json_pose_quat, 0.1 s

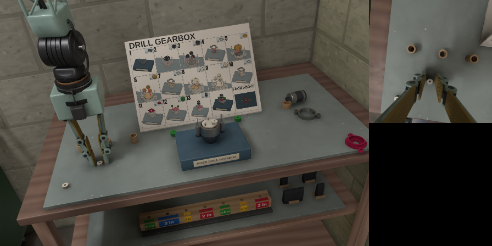R 619 -153 37, 0 0 -100, 2 -100 0, 28. Camera -162 -364 637, 82 -6 -56, -15 -98 -11
{"arm": {"position": [0.619, -0.153, 0.037], "rotation": [0.001, -1.000, -0.009, -0.001], "gripper": 0.028}}

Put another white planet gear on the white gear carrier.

{"arm": {"gripper": 0.010}}
